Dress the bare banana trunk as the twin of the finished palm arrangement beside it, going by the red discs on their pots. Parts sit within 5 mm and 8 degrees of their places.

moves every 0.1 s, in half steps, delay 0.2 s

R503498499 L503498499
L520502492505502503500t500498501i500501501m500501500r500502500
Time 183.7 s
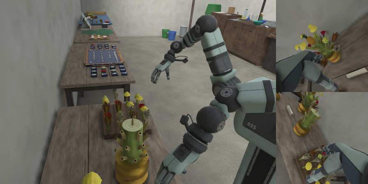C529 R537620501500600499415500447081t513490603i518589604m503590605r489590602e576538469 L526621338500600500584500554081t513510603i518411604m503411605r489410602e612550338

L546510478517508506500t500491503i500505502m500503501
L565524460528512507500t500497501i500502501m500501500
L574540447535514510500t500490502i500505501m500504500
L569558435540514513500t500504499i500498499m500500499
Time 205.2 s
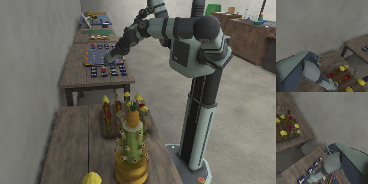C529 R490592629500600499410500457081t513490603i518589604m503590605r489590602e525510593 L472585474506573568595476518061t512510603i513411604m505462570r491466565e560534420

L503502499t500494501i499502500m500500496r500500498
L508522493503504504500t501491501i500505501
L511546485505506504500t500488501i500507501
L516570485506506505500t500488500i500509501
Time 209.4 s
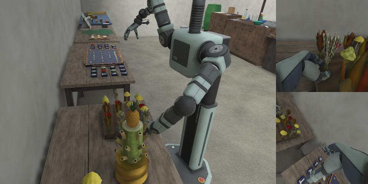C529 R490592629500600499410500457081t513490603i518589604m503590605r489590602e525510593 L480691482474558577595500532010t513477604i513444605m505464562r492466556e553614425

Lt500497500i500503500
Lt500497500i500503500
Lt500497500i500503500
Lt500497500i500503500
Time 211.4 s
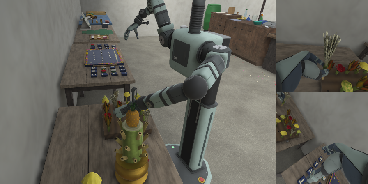C529 R490592628500600499410500457081t513490603i518589604m503590605r489590602e525510593 L474650467471562573582476552001t513470603i513450605m505463554r492465548e556578408

L457408418512464466500
L453422409514462467500
L453438402515460467500
L457458391519460469500
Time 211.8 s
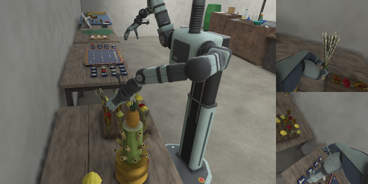C529 R490592629500600499410500457081t513490603i518589604m503590605r489590602e525510593 L464631450467563571557453568001t513470603i513450605m505462553r492464548e554563410

L466480382519460474500
L485506378517464479500
L501526377517470484500
L520542379514474489500
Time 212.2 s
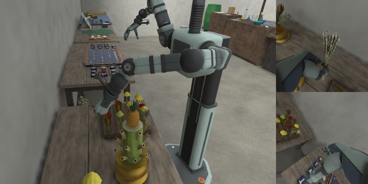C529 R490592629501600499410500457081t513490603i518589604m503590605r489590602e525510593 L456626425459560569524435572001t513470603i513450605m505462553r492464548e548561415

L534550388512480494500
L545554395508486497500
L555556404505488498500
L558554415504490500500
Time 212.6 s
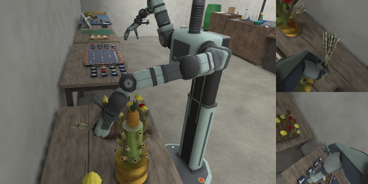C529 R490592628500600499410500457081t513490603i518589604m503590605r489590602e525510593 L462637401453557568509427568001t513470603i513450605m505462553r492464548e548569414

L557548432504494502500
L554542446502496501500
L548534459
L541530475501498498500
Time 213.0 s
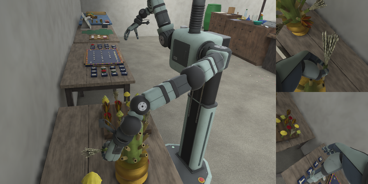C529 R490592628500600499410500457081t513490603i518589604m503590605r489590602e525510593 L473647385449555566505425566001t513470603i513450605m505462553r492464548e553576409

L534522490503498499500
L521512497
hold
hold
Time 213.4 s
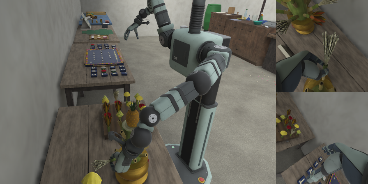C529 R490592628500600499410500457081t513490603i518589604m503590605r489590602e525510593 L480653381449554567504424565001t513470603i513450605m505462553r492464548e558579407

hold
hold
hold
L501498503
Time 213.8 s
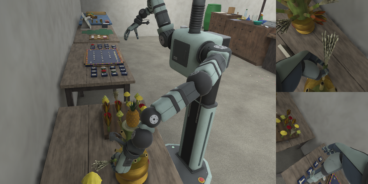C529 R490592628500600499410500457081t513490603i518589604m503590605r489590602e525510593 L480653381449554567504424565001t513470603i513450605m505462553r492464548e558579407

hold
hold
hold
L508508511497500501500
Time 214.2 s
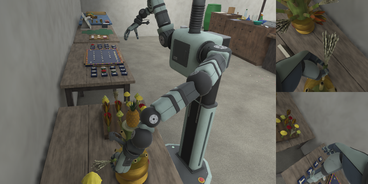C529 R490592628500600499410500457081t513490603i518589604m503590605r489590602e525510593 L480653381449554567504424565001t513470603i513450605m505462553r492464548e557579407

L511518519495500502500
L512516517496500503500i501508497r500499499
L512510512
L508506511
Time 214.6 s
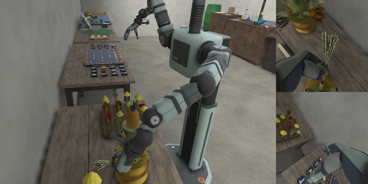C529 R490592628500600499410500457081t513490603i518589604m503590605r489590602e525510593 L481656384448555565505426567001t513470603i513450605m505462553r492464547e561579404

L506506510
L506504510e507510499
L507504508
hold
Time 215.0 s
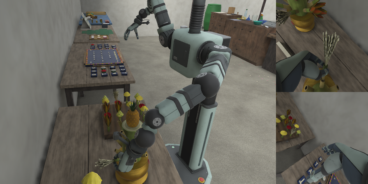C529 R490592628500600499410500457081t513490603i518589604m503590605r489590602e525510593 L482657386448555565505426567001t513470603i513450604m505462553r492464547e564579403

L504500502
hold
R502500501
L503500504
L508506511
L514512518
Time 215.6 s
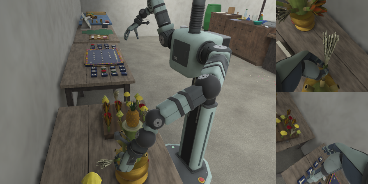C529 R490592628500600499410500457081t513490603i518589604m503590605r489590602e525510593 L483658386448555565505426567001t513470603i513450604m505462553r492464547e564580403

L516514518
L514514518t500495499i501506498
L509510513t500498500i500502500
L506504507t500501500i500499500
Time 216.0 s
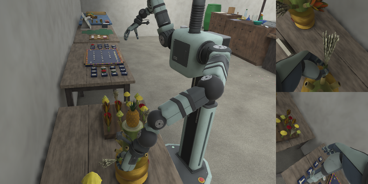C529 R490592628500600499410500457081t513490603i518589604m503590605r489590602e525510593 L485660390448555565505426567001t513470603i513450604m505462553r492464547e568581402

hold
Lt500501500i500499500
Lt500501500
Lt500503500i500497500
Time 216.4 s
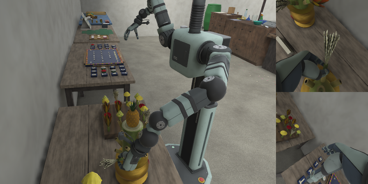C529 R490592628500600499410500457081t513490603i518589604m503590605r489590602e525510593 L486662391448555565505426567003t513471604i513449605m505462553r492464547e569581401

Lt500507500i500493500m500501502r500501502
Lt500508501i500492500m500502504r500502505
L502498501i500495500m500501506r500502506
L503496499m500501506r500502506
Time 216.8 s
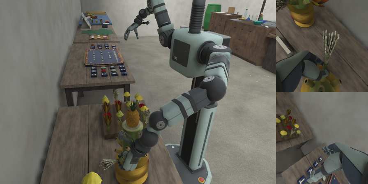C529 R490592628500600499410500457081t513490603i518589604m503590605r489590602e525510593 L486662391448555565505426567009t513475604i513444605m505463554r492464547e569581401

L512488488t500502500m500500505r500501504
L525478476m500500504r500500503
L537468464499502502500m500500502
L549464457496506505500m500499501r500500501
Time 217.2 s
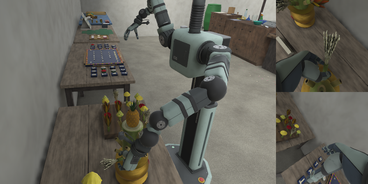C529 R490592628500600499410500457081t513490603i518589604m503590605r489590602e525510593 L487660389448555565505426567015t513480605i513441605m505464561r492466554e571580400

L575470463492514512500
L599482478486522520500
L610500506484528524500
L612516534483532525500
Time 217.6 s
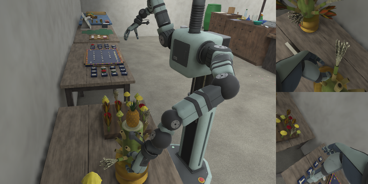C529 R490592628501600499410500457081t513490603i518589604m503590605r489590602e525510593 L500654381450555567515429569016t513480604i513441605m505463562r492466555e587576396

L602532560486532524500
L585540578487530523500
L565546591488526521500
L552550600489524519500
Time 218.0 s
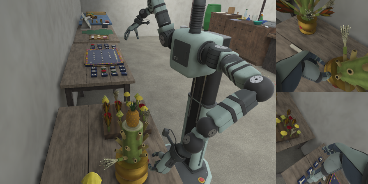C529 R490592628500600499410500457081t513490603i518589604m503590605r489590602e525510593 L524658390456554571543443570016t513480604i513441605m505463562r492466555e612578397

L536550606491524518500
L524550611491524518500
L510548613491522518500
L496544615491520518500e453540496
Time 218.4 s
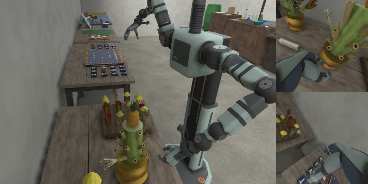C529 R490592628500600499410500457081t513490603i518589604m503590605r489590602e525510593 L534669412462554575563456564016t513480604i513441605m505463562r492466555e615582398

L482538613491520518500e441550498
L470536614491520518500e432558503
L457530613491520518500
L449524607491518518500
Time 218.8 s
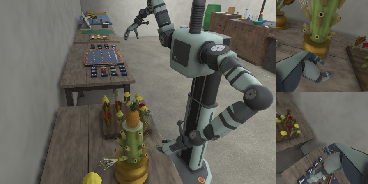C529 R490592628500600499410500457081t513490603i518589604m503590605r489590602e525510593 L532679437467555577578469555016t513480604i513441605m505463562r492466555e602592398

L438520603490520517500
L429514599490520517500
L425506588491518518500e425548537
L426502576491516518500
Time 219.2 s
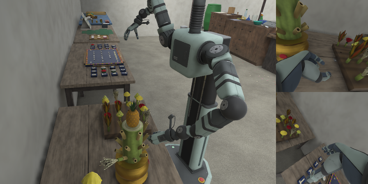C529 R490592628500600499410500457081t513490603i518589604m503590605r489590602e525510593 L519684461472556578588484544016t513480604i513441605m505463562r492466555e584604403

L436504565492514516500
L447508556494512513500
L464516547497508507500
L480524542
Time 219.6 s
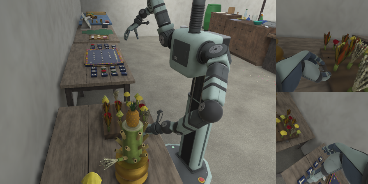C529 R490592628500600499410500457081t513490603i518589604m503590605r489590602e525510593 L504686477474557578594498533016t513480604i513441605m505463562r492466555e571612412

L492522531
L495516524
L497508512
hold
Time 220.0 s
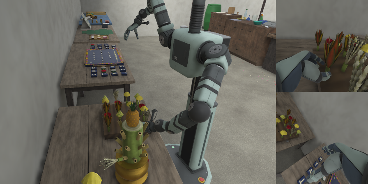C529 R490592629500600499410500457081t513490603i518589604m503590605r489590602e525510593 L500691485475558578595500531016t513480604i513441605m505463562r492466555e566617418

hold
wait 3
L504500497
hold
hold
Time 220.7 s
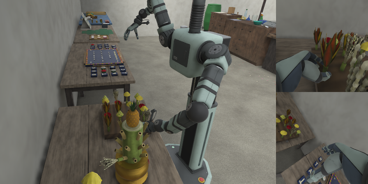C529 R490592629500600499410500457081t513490603i518589604m503590605r489590602e525510593 L499691486475558578595500531016t513480604i513441605m505463562r492466555e566618418

hold
Lt500498500i500501500
L503498499
Lt500494499i500505499m500500499r500500499
Lt499498500i499501500m500500501r499500500
Lt499496500i499503500r499500500
Lm500500501r500500501
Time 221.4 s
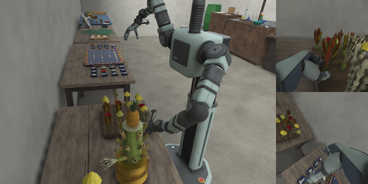C529 R490592629500600499410500457081t513490603i518589604m503590605r489590602e525510593 L499691486475558578595500531011t513477604i513443605m505463562r491466555e566617418

Lt500497500i500503500
Lt500496500i500504500
hold
Lt500496500i500504500
Lt500496500i500504500
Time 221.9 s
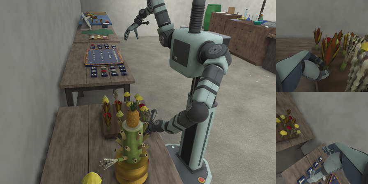C529 R490592629500600499410500457081t513490603i518589604m503590605r489590602e525510593 L499691486475558578595500531006t512473604i513446605m505463563r492466556e566617418

Lt500501500i500501500
Lt501496499i501503499m500500499r500500499
Lt501492497i501507497m500500497r500500497
Lt501490497i501508497
